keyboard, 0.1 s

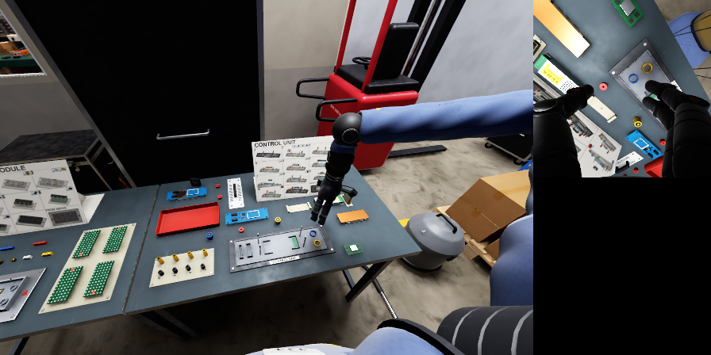R 225 634 480, 0 100 -2, -56 -2 -83, 84, tips 0 -60 177, 15 47 178, -15 47 178. Base. Head -12 43. Camera 777, 0 68 73, 100 0 0

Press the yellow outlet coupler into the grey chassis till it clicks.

> a17 f1 w4 x19 thumb 0 3 0 index 0 -3 0 middle 0 -3 0
